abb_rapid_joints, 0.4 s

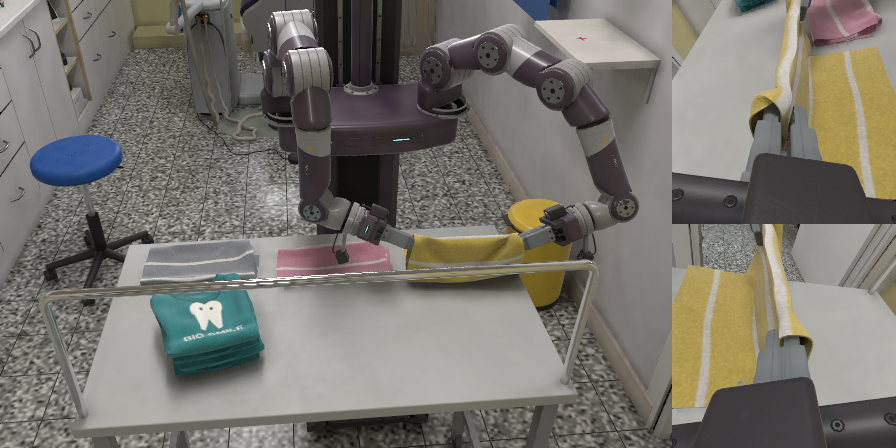R joints -8 41 45 92 -64 -71 -26, 434 54 899, 30 90 -32, 89 -14 44, 2. L joints 38 63 27 59 -126 -89 -1, 455 265 897, 9 -95 -31, -90 5 -43, 10. Torso joints 721. Base. Camera 1493 -202 1696, -82 7 -57, 9 100 -1
T_ROB_R: MoveAbsJ [-7.8,40.7,45.3,92.3,-64.0,-70.8,-26.0], vmax, fine, tool0;
T_ROB_R: g_MoveTo 2.0;
T_ROB_L: MoveAbsJ [37.6,63.0,26.6,59.3,-126.3,-89.5,-0.9], vmax, fine, tool0;
T_ROB_L: g_MoveTo 10.1;
Set_torso [720.5];
Set_base [0.0,0.0,0.0];

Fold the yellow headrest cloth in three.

T_ROB_R: MoveAbsJ [-8.4,40.8,48.3,91.6,-62.2,-70.5,-37.8], vmax, fine, tool0;
T_ROB_R: g_MoveTo 0.0;
T_ROB_L: MoveAbsJ [38.6,62.7,28.9,59.3,-127.5,-87.3,-12.3], vmax, fine, tool0;
T_ROB_L: g_MoveTo 6.0;
Set_base [0.0,0.2,0.0];
